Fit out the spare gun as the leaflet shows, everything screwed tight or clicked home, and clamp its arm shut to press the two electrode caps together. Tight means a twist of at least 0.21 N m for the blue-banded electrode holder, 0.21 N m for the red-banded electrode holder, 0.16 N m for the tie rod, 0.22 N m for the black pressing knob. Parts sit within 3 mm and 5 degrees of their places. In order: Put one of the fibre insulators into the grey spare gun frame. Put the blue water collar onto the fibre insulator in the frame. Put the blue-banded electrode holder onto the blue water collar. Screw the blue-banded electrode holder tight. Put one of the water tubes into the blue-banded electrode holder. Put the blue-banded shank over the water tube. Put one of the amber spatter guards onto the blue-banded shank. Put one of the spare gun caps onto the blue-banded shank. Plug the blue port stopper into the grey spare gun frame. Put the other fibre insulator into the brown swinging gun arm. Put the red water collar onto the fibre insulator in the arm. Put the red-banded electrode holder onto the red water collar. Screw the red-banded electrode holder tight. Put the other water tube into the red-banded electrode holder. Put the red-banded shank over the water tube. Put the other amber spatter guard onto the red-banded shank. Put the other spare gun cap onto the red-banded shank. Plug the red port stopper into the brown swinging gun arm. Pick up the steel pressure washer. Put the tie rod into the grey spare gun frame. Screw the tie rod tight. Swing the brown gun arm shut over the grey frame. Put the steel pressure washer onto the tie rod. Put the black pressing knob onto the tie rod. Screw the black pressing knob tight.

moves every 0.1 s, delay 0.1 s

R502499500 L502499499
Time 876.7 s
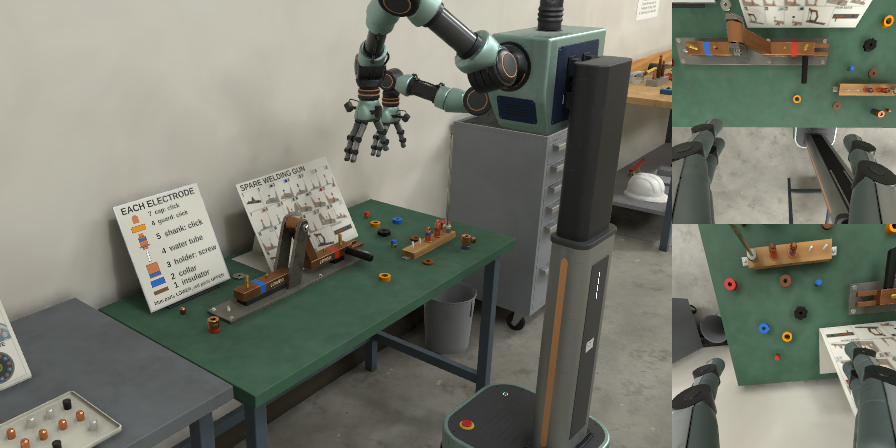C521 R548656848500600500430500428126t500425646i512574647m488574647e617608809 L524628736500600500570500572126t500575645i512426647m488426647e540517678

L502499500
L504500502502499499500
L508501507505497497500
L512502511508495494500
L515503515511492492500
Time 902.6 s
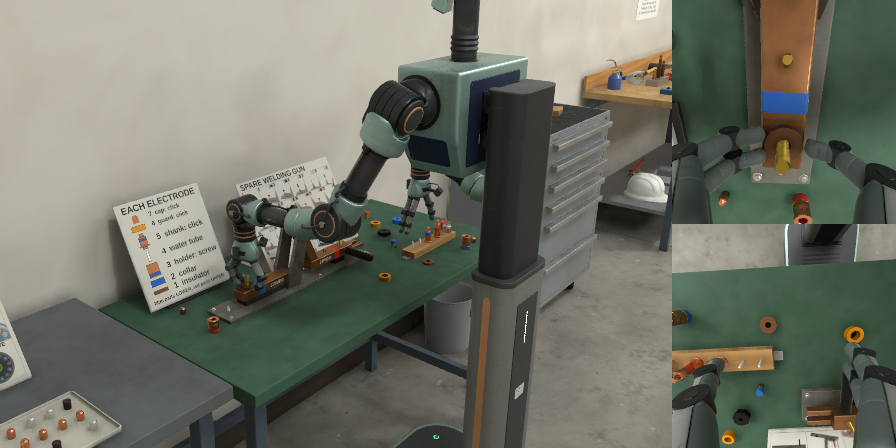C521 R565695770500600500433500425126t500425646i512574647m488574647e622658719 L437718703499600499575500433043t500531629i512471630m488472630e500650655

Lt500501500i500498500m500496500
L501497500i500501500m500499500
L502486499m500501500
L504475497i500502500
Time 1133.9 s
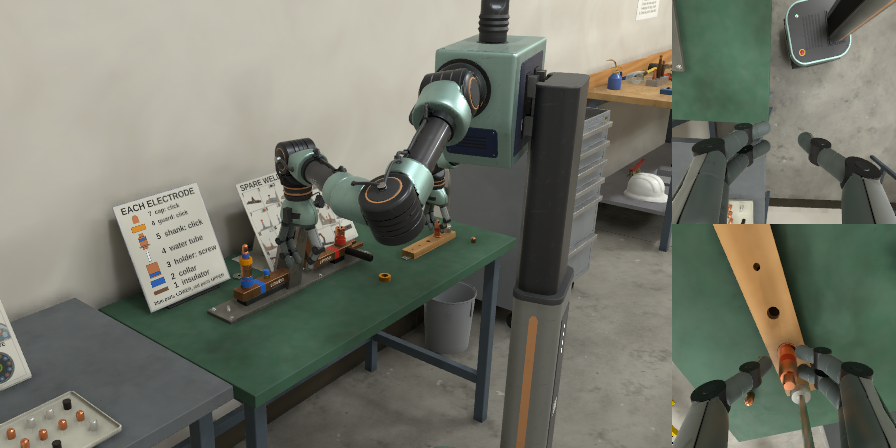C521 R587717815509599505445500583023t500480646i512519647m488521646e629624758 L481653604502600501575499434029t500524645i512478646m488478646e523600537

Rt500505500i500495500m500496500
Rt500505500i500495500m500495500
Rt500505500i500495500m500501500
Rt500505500i500495500
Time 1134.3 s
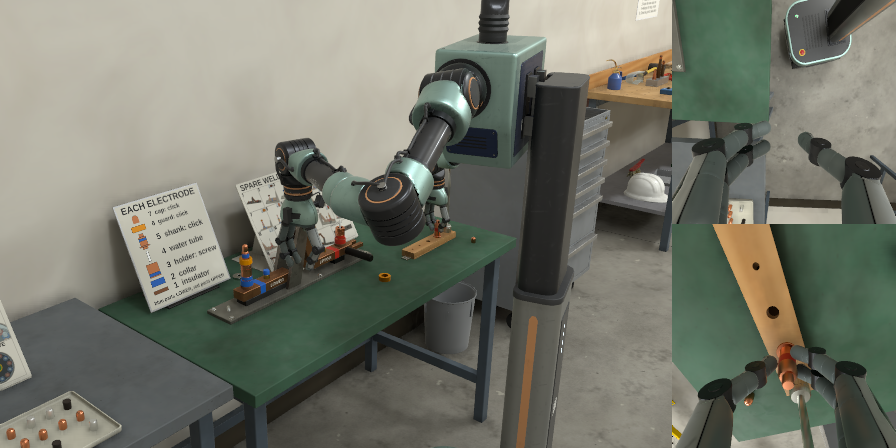C521 R587717815509599505445500583013t500485646i512514647m488517647e629624758 L481653604502600501575499434029t500524645i512478646m488478646e523600537

Rt500500499i500495500
Rt500502499i500499499m500498499
Rt500506497i500497498m500494498
Ri500497498
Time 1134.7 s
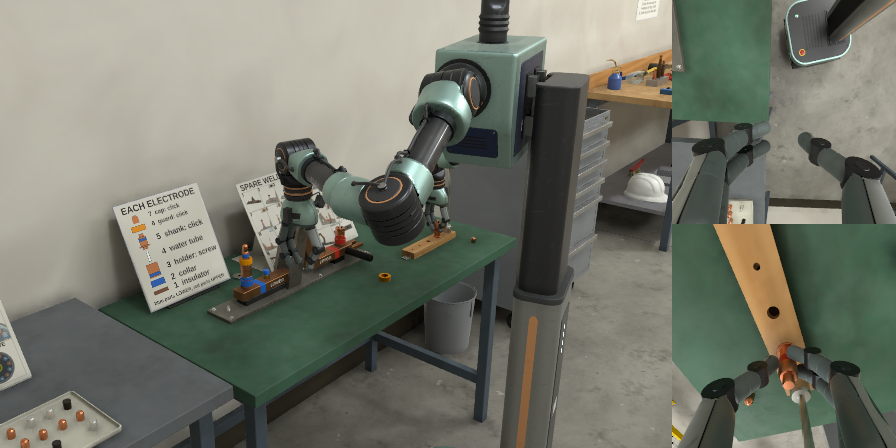C521 R587717815509599505445500583012t500486646i512511647m488519646e629624758 L481653604502600501575499434029t500524645i512478646m488478646e523600537

R500498499m500496499
R500492499t500506498i500497499m500495499
R499484499500499500500t500507498i500496499m500494499
R494479497500497500500m500493498
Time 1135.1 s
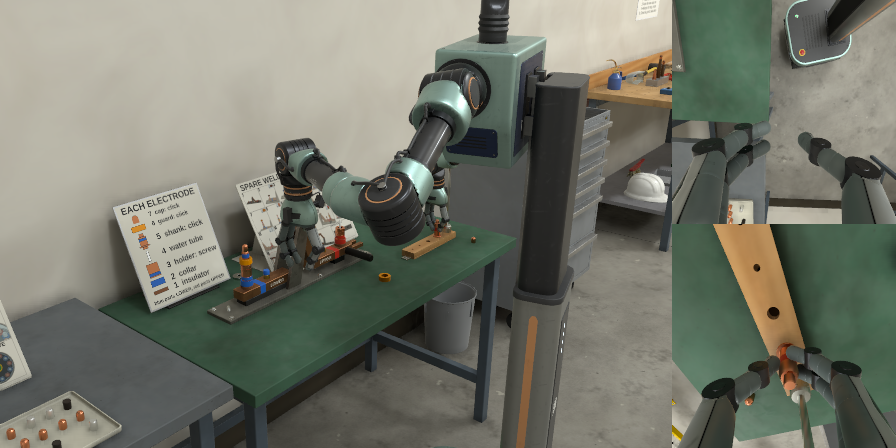C521 R587715815509599505445500583010t500488645i512511646m488518646e631623758 L481653604502600501575499434029t500524645i512478646m488478646e523600537

R486478493500495500500
R474478487500491500500t500507497i500495498m500492497
R464478482500486500500t500508497i500494498m500491498
R457478479500484500500t500509496m500490497
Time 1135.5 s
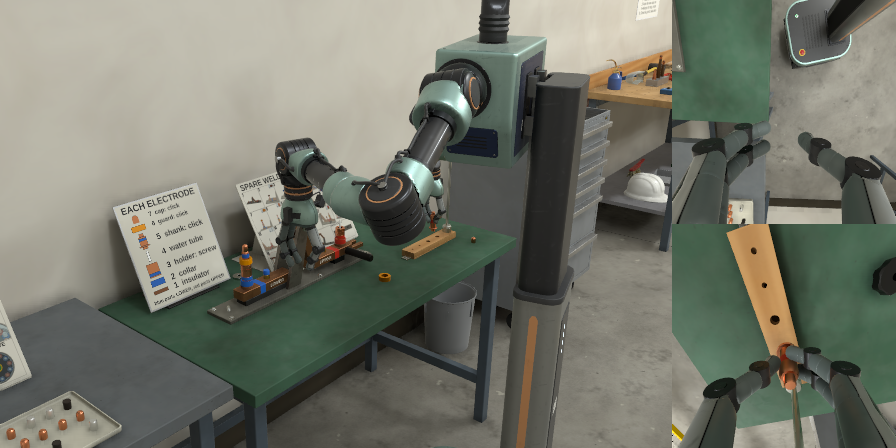C521 R578706811508599506436500577009t500488645i512510646m488518647e630623758 L481653604502600501575499434029t500524645i512478646m488478646e523600537

R457478479499484500500t500510496i500494498
R456478479499484500500m500489497
R456478479500484500500t500511495m500489496
R456478479500484500500
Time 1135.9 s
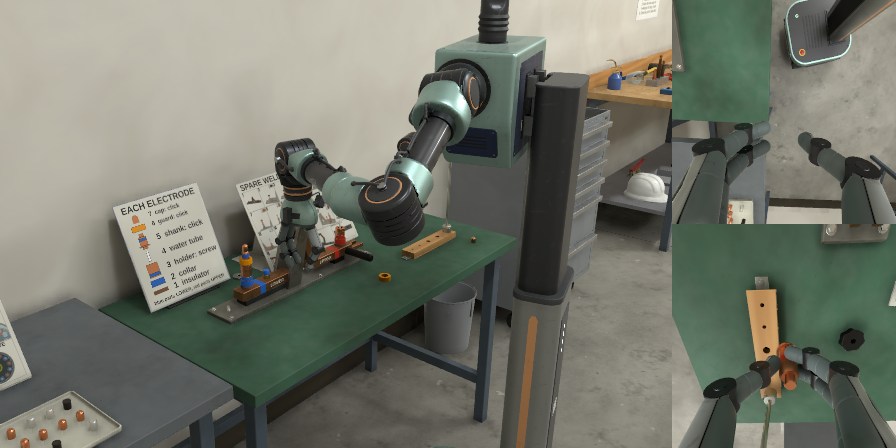C521 R560698803507600507420501560008t500489645i512508646m488518647e620629754 L481653604502600501575499434029t500524645i512478646m488478646e523600537

R456477479500483500500
R457478479500484500500
R457478479500484501500
R457478479500484501500
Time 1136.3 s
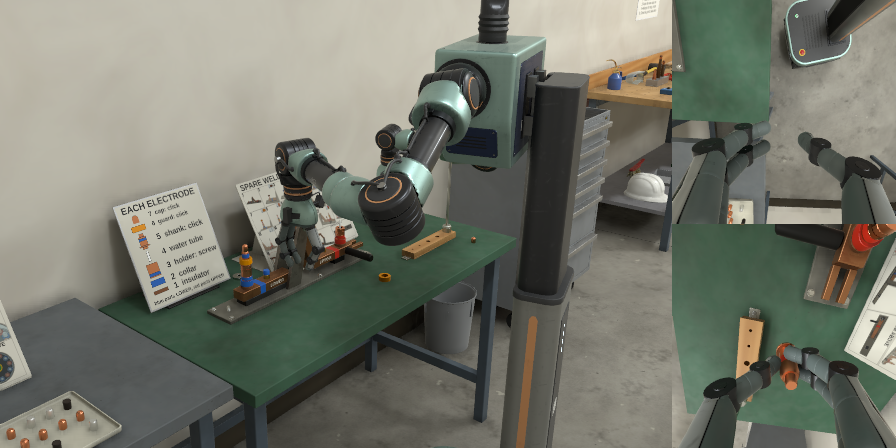C521 R541689794504600509408501539007t500489645i512508646m488518647e605634748 L481653604502600501575499434029t500524645i512478646m488478646e523600537

R458478479500484500500
R457478479500484500500
R457478479500484500500
R457479480500484500500i500497499m500488496
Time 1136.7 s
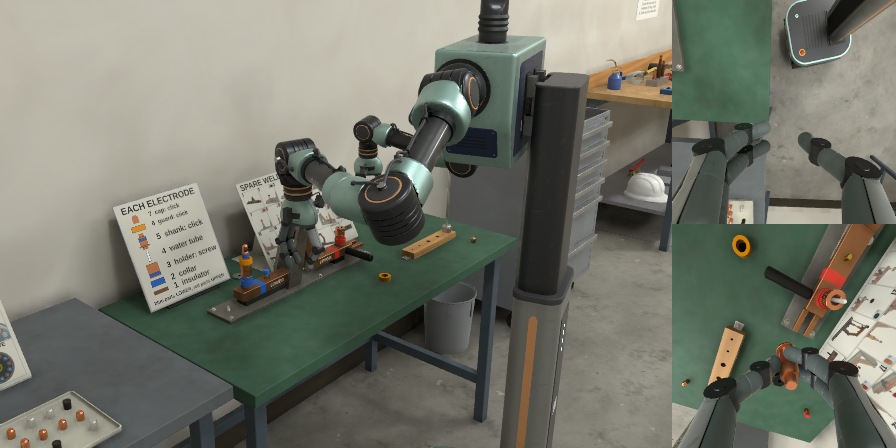C521 R522680786502600510401500516007t500489645i512508646m488518647e587634741 L481653604502600501575499434029t500524645i512478646m488478646e523600537

R459480480500484500500
R468489485500488501500
R479498489500492501500
R491501495500496500500
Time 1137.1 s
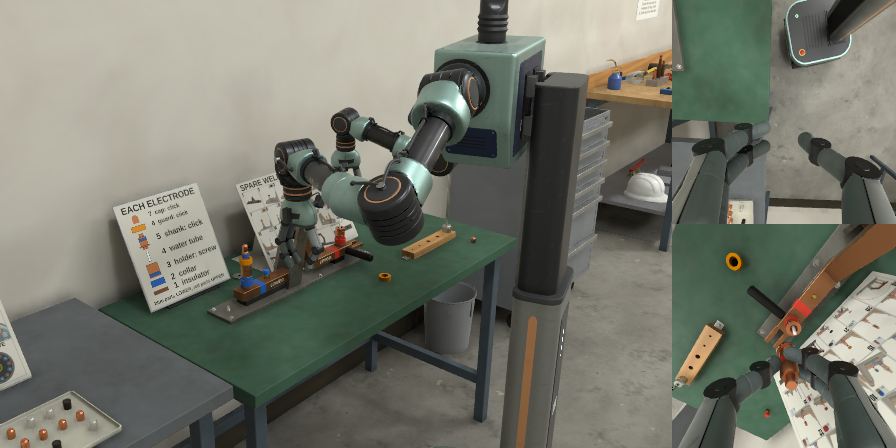C521 R506674778500600510400500497007t500489645i512508646m488518647e574632735 L481653604502600501575499434029t500524645i512478646m488478646e523599537

hold
R502499501
R502499501500500501500
hold
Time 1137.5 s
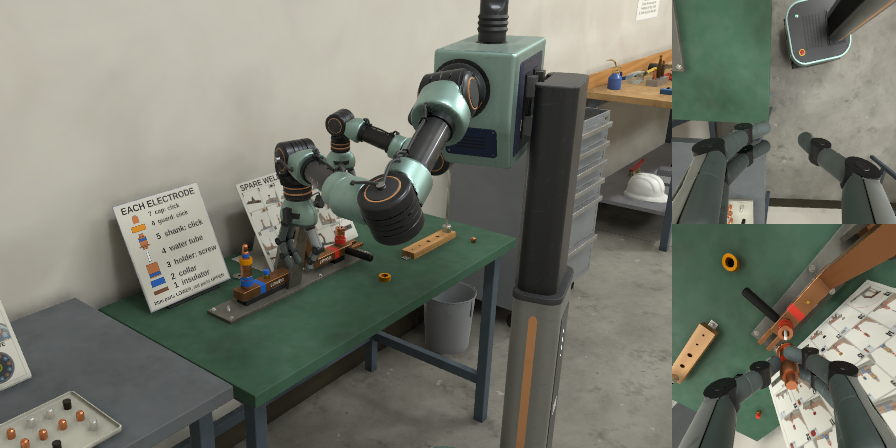C521 R504674777500600510400501494007t500489645i512508646m488518647e574631735 L481653604502600501575499434029t500524645i512478646m488478646e523599537

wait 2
R502499500
hold
R503499501t500510496i500498500m500487495
hold
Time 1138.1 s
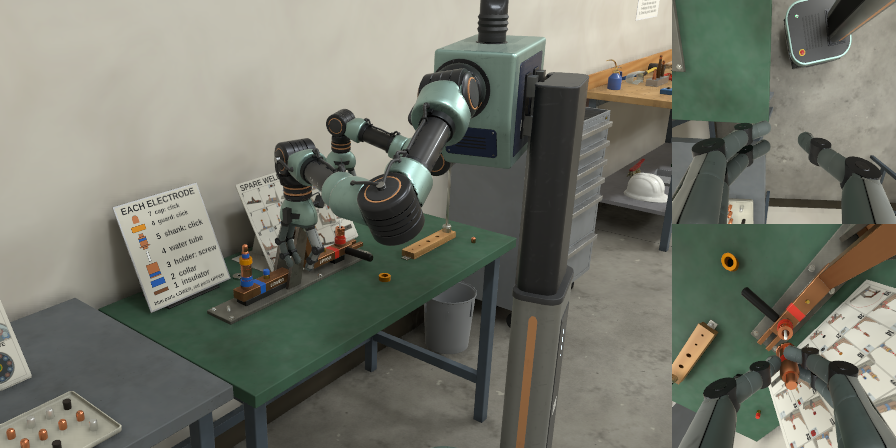C521 R505675778499600510400500494007t500489645i512508646m488518647e574632735 L481653604502600501575499434029t500524645i512478646m488478646e523599537

hold
hold
R502509499500500502500
R502518499500500504500
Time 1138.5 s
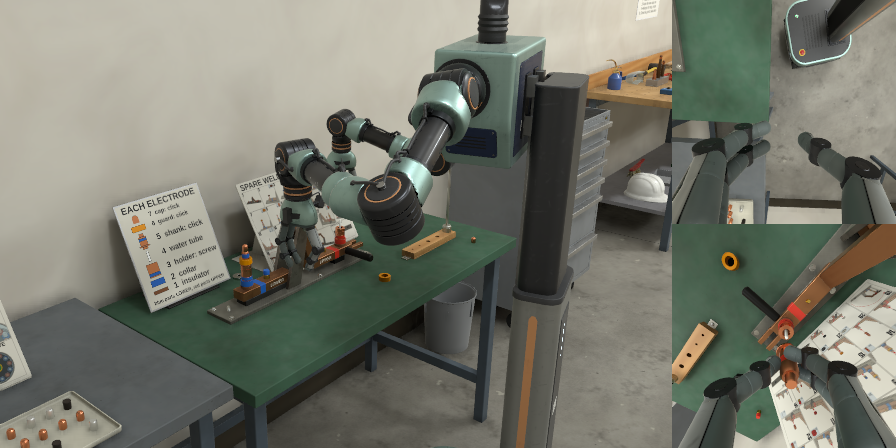C521 R505676778498600510400499494007t500489645i512508646m488518647e575632735 L481653604502600501575499434029t500524645i512478646m488478646e523599537

R503521500500500504500
R502516500500500504500
R502512500
R501508500
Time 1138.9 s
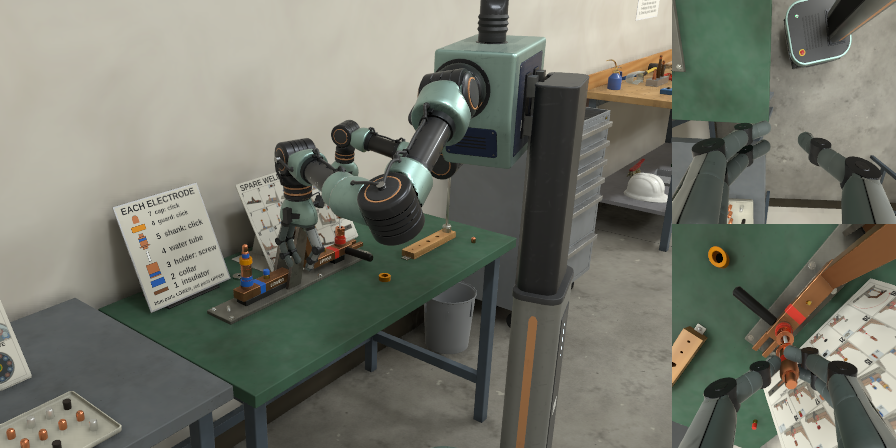C521 R505684778494599510400494494007t500489645i512508646m488518647e578634734 L481653604502600501575499434029t500524645i512478646m488478646e523599537

R501504500
hold
hold
hold
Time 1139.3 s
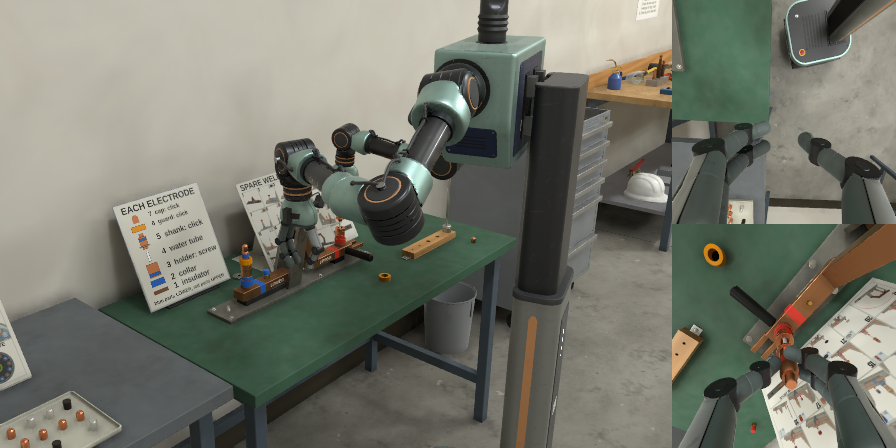C521 R505685778494599510400494494007t500489645i512508646m488518647e579634734 L481653604502600501575499434029t500524645i512478646m488478646e523599537

hold
hold
R500498499
hold
hold
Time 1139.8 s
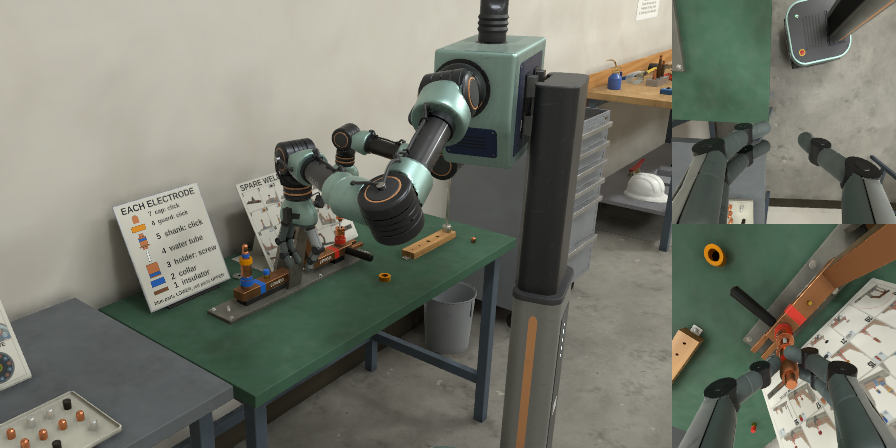C521 R505685777494599510400494494007t500489645i512508646m488518647e578634734 L481653604502600501575499434029t500524645i512478646m488478646e523599537

hold
R502504500t500515493i500495498m500483493
R502509500t500518491i500492496m500481491
R502512500m500480491
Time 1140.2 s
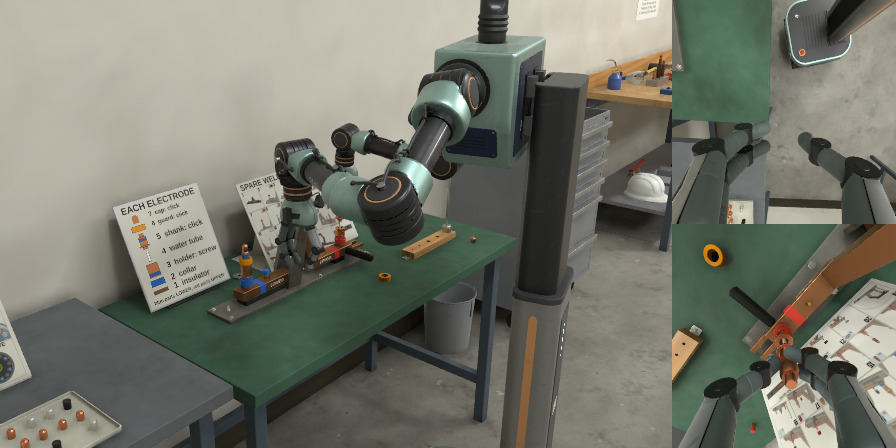C521 R505686777494599509400494494007t500489645i512508646m488518647e579634734 L481653604502600501575499434029t500524645i512478646m488478646e523599537

R501512500t500518491
R501512500i500495498m500479491
R501510500
R501508500
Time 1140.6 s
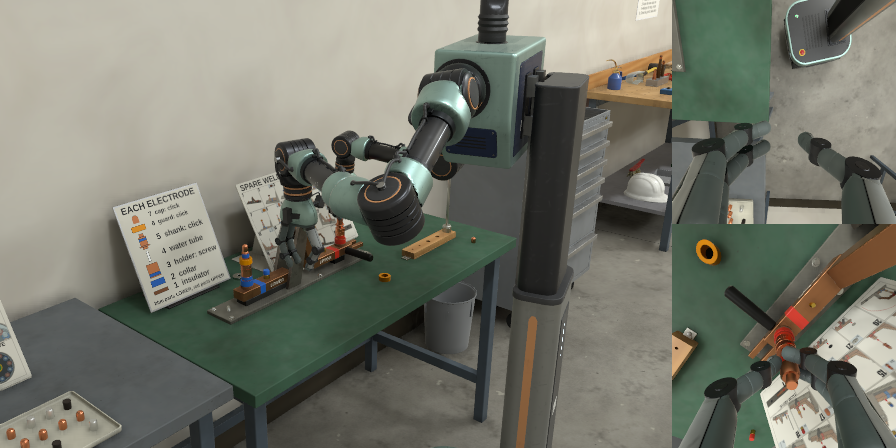C521 R505692777494599509400495494005t500490645i512506645m488518646e578634733 L481653604502600501575499434029t500524645i512478646m488478646e523599537

R501507500
R502509500
R501511500
R501511500
